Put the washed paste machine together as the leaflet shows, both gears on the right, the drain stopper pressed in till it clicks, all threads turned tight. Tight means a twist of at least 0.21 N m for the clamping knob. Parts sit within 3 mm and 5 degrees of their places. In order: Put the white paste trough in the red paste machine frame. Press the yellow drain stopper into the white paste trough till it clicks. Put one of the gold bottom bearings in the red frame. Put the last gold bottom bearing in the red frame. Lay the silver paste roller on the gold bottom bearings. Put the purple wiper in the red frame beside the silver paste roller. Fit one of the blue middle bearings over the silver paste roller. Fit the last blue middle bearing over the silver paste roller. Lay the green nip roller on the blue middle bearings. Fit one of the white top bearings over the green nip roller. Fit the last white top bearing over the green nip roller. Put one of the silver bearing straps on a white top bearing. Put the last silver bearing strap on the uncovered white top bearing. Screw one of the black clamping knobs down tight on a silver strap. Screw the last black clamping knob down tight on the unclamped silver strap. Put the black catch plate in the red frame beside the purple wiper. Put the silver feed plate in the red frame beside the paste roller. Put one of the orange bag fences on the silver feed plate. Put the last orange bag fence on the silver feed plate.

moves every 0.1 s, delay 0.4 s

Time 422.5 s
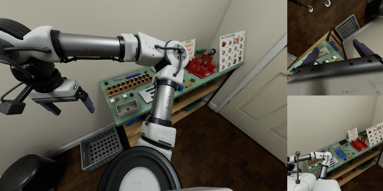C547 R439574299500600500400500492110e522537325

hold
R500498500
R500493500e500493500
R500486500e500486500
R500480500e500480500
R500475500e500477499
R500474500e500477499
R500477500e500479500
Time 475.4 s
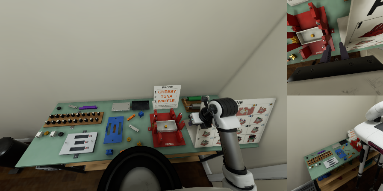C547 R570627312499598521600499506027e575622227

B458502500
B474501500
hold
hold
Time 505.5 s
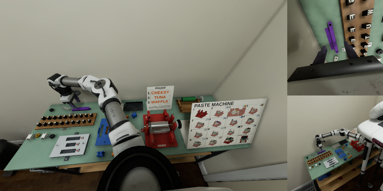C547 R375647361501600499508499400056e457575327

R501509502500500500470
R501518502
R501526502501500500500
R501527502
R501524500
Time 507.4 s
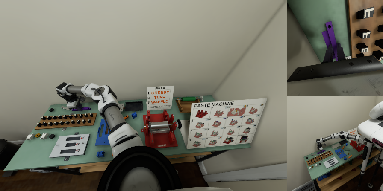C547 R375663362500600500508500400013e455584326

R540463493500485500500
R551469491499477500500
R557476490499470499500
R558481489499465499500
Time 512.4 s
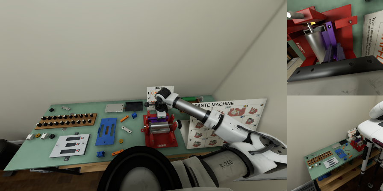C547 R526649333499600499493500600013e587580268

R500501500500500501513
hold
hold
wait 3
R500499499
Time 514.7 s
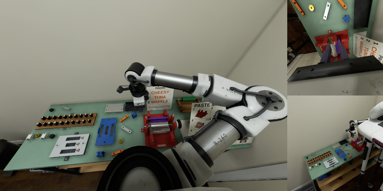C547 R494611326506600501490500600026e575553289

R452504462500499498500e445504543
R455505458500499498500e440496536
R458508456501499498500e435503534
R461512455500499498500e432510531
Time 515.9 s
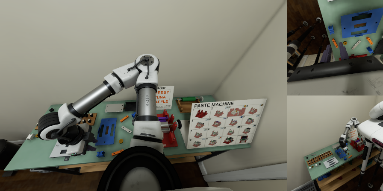C547 R441630284517598502487500599026e504551334

R500510501
hold
hold
hold
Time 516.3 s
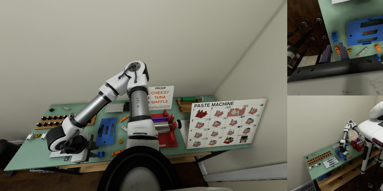C547 R439645281518598503486500599026e494559335

R501504500500500500507
R502510500
R502517500
R501521501
R501522500
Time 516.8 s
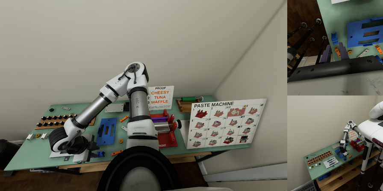C547 R439646281517598503486500599026e493560336

R500521500
R500517500
R500513500
R500507500
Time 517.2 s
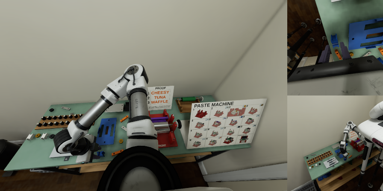C547 R439653282518598503486500599033e492564336

hold
hold
R500500500500500500478
hold
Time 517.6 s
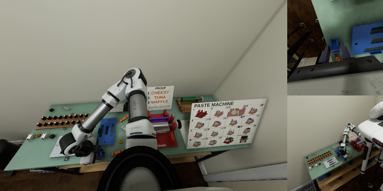C547 R439660281518598502486500599033e490568337

hold
hold
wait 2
R500498500
R501489500500501500500
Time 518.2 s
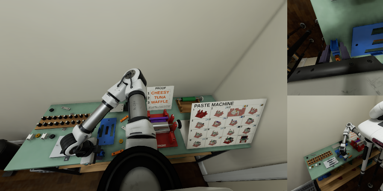C547 R439661282518598503486500599023e490569337

R502478503500502500500
R508468511500509500500
R515463520499517500500
R523466531499525500500e561480493
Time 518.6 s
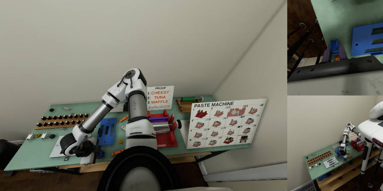C547 R439660282518598502486500599021e490569337

R529473538500531499500
R534481542500535499500
R536485543500535500500
R539486540500535500500
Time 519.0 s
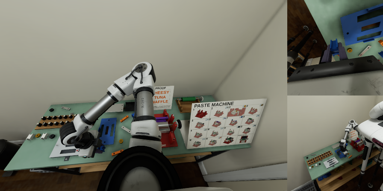C547 R444647287517599499503501600021e501561336

R543486534500535499500
R547486528500535499500
R550487522501535500500
R553487515501535500500e558501449
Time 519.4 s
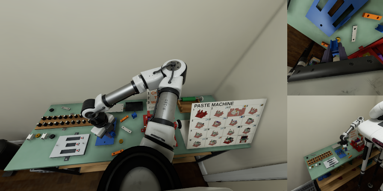C547 R458639304515598490550501587021e530554329

R554487510500534500500e555511446
R552488507500530500500e544508446
R547489505500525499500
R540491504500517499500
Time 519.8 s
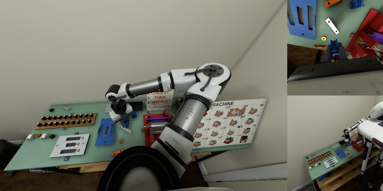C547 R477633315508599485586501551021e555549313

R532493503500510499500
R520499502
R510505501
hold
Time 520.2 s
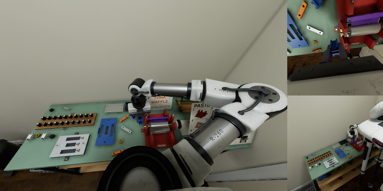C547 R498628318502598483599500513021e574551290

R501502500
hold
hold
hold
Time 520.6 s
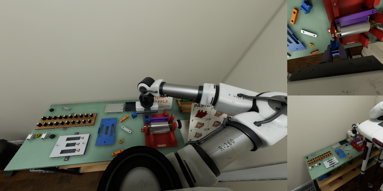C547 R506628318501598483600500507021e578551281

R500501500
R500503501
R500503501501500501500
R500503501
R500503500
R500504500
R500504500
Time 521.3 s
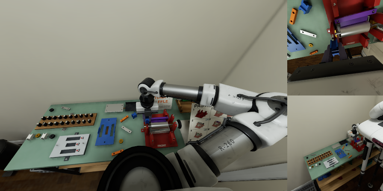C547 R506629318501598483600500508021e579551281

R500504500
R500504500
R500504500
hold
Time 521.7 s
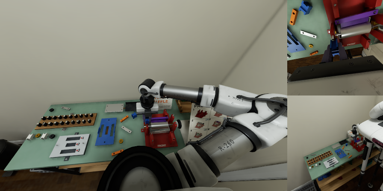C547 R506630319501599484600501508021e579552281

hold
hold
R500504500
R500510500
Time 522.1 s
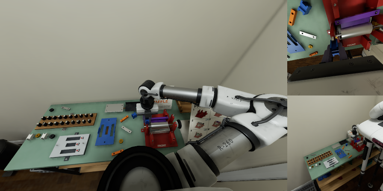C547 R506632319501599483600501508021e579553281

R500515500
R500519500
R500521500
R500520500
R499516500
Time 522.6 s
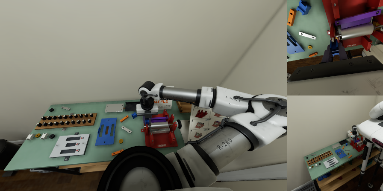C547 R506634319501599483600501508021e579554282

R500512500
R500508500
R500506500
hold
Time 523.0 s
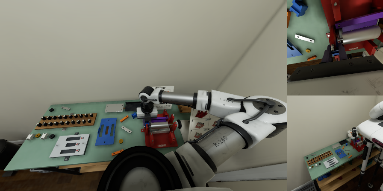C547 R506642319501599483600501508021e579558284

hold
R500500500
hold
hold
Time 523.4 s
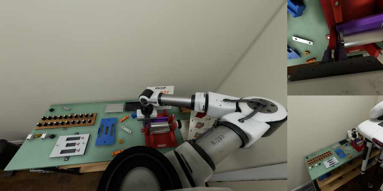C547 R505646319501599483600501508021e579560285

hold
R500500500500500500512
hold
hold
hold
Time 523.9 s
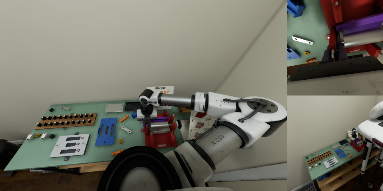C547 R506646319501599484600501508021e579559285

hold
hold
hold
R500493500
R500484500
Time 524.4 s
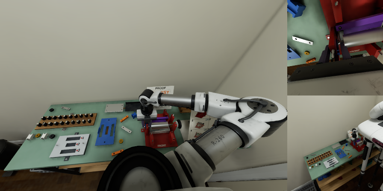C547 R506646319501599484600501508033e579559285

R499470501501503500500
R498460502501508500500
R494460507502515500500
R488467514503522500500
R481482522504526499500e491493515
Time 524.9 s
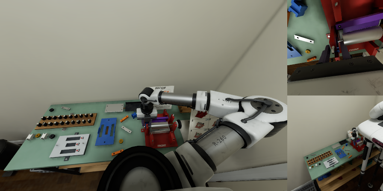C547 R505641319501599484600501507033e579558284

R475497528504528499500e489510529
R472512532504531499500e484512537
R471521533505533498500e477506540
R473525532505533497500
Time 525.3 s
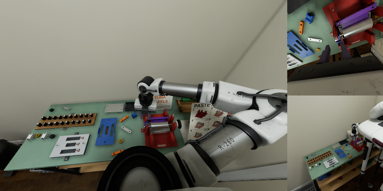C547 R502626323498599488599500483033e578549282

R475527529504532497500
R481527523503526498500
R486527517503519498500
R492523510502511499500
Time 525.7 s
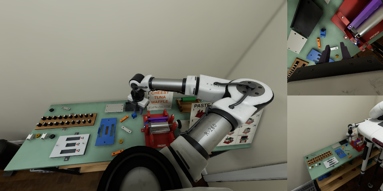C547 R491632336497600495582500442033e571552295

R496519505
R499512501
hold
hold
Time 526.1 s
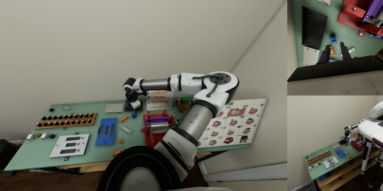C547 R483643345500600500558500418033e561554308

hold
R501508500
R501517500500499499500
R500525500
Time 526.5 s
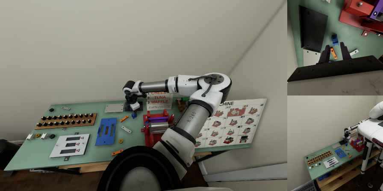C547 R483647345500600500556500417033e560557311

R500528501500498500500
R501525501500499500500
R500519500
R500510499
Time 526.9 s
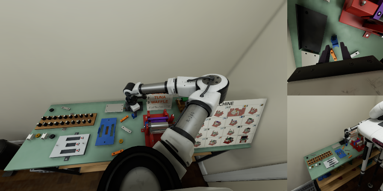C547 R483651345500600500557500418033e560558311

hold
hold
hold
R500500501500500500478
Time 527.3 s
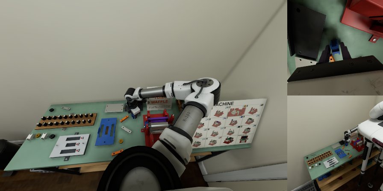C547 R483661345500600500558499418033e558564314

hold
R500500500
hold
hold
hold
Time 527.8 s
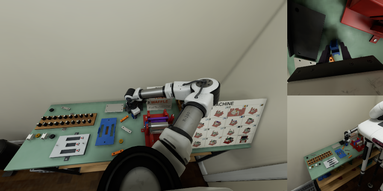C547 R483661345500600500558500418033e558565314

hold
hold
R501494500
R502484499500499500500
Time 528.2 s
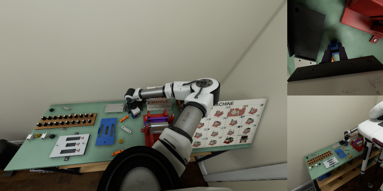C547 R483661345500600500558500418021e558565314

R508471497500496500500
R519462493500490500500
R532458489500483500500
R542461485500478500500
R548465482500476500500e533482445
R551469482500475500500e532490441
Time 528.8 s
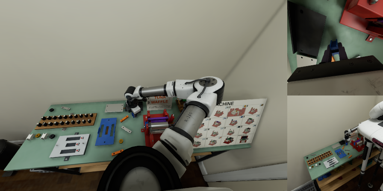C547 R484655345500600500560500420021e560561312

R552472481499474499500e533506439
R553474482499474499500e528511439
R554476481500475500500e520507438
R555477481500475500500e514501438
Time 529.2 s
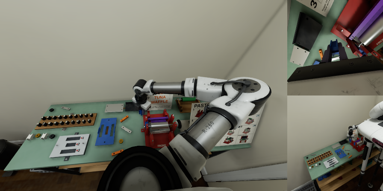C547 R500639339500600501580501440021e572550293

R553481481500476500500e509504443
R550487483499478499500
R543498485499482499500
R533509489500488500500
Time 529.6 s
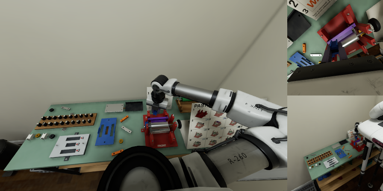C547 R522627331500600501596501472021e583552267

R521516493500494500500
R510519497
R503515499
hold
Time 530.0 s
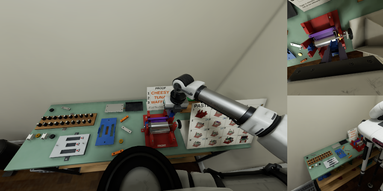C547 R543622324499600500600501503021e586555246

hold
R500500500
hold
R499500500
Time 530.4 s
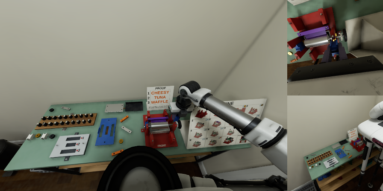C547 R548629322499600500600501508021e587559241

R498499500500500499500
R498500500
R499503500
R500505500
R500506500
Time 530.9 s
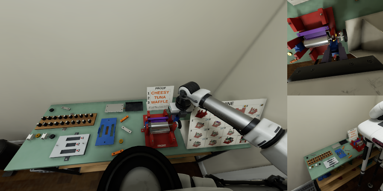C547 R548629322499600500600500508021e587559241

R500505501
R500505500
R500504500
hold
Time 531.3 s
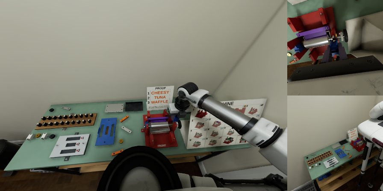C547 R548630322500600500600500508021e587559242

hold
hold
R500504500
R500509500
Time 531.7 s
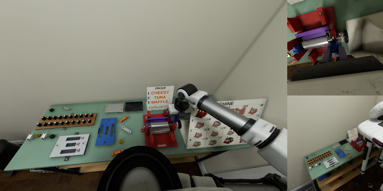C547 R548632322500600500600500508021e588560242

R500515500
R500519500
R500521500
R500520500
R500516500
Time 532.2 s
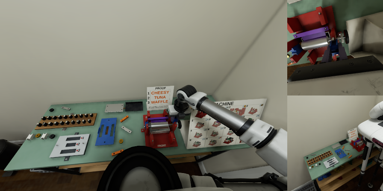C547 R548635322500600500600500508021e588561243

R500513500
R500509500
R500506500
hold
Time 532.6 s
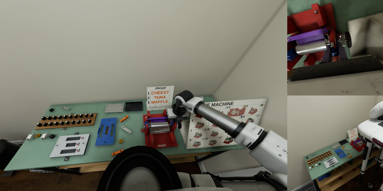C547 R548643322500600500600500508021e588565244

hold
R500500500
hold
hold
hold
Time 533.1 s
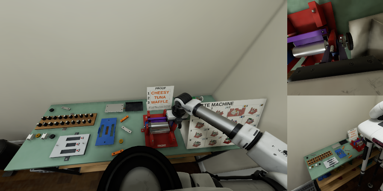C547 R548646322500600500600500508021e589567245

R500500500500500500510
R500500500500500500506
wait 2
R500496500
R500487500
R500474500
R500459501
R501448503
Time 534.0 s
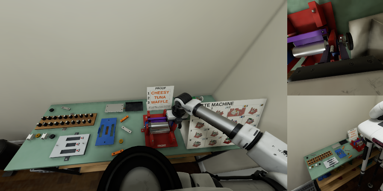C547 R548646322500600500600500508027e589567245

R502442507
R503443513
R505452522
R508467531500502500500
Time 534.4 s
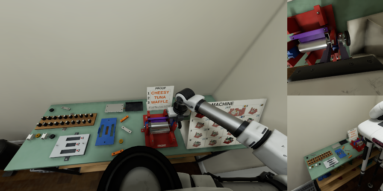C547 R548636322500600501600500508027e588561243

R511486542500508500500
R513502549500516500500
R515515551500527500500
R519522549501536500500
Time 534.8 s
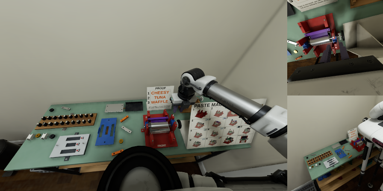C547 R549613327500600501600499508027e585551245

R524525546501540500500
R529526543501540500500e496517535
R534527540501540500500e495517533
R539527536501540500500e495517528
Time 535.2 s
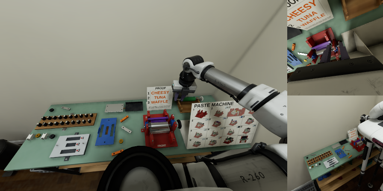C547 R554612346500600500599500486027e584549261

R543526531501540499500e494516526
R545525527500540499500e494520524
R546524524501538500500e494521523
R543522521501533500500e493520523
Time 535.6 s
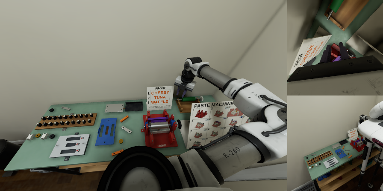C547 R566622364500600500576500435027e582555276

R539520518501524499500e491516523
R530518514500515499500e491516519
R520516509e493513513
R511513504e496508507
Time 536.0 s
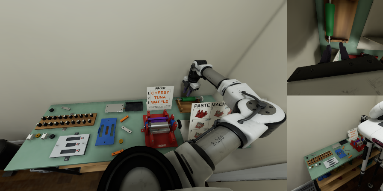C547 R583632376499600500531500405027e579562287

Re499504502
R501502500
hold
hold
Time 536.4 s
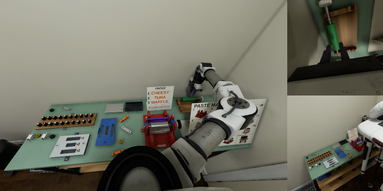C547 R596640381500600500507500400027e575569295

hold
Re498491500
Re495482503
Re493479505
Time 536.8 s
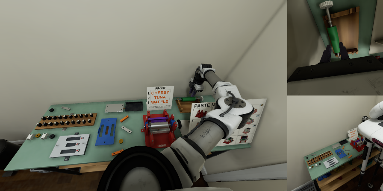C547 R597641382500600500507500400027e575570296

Re493483507
Re493484505
hold
hold
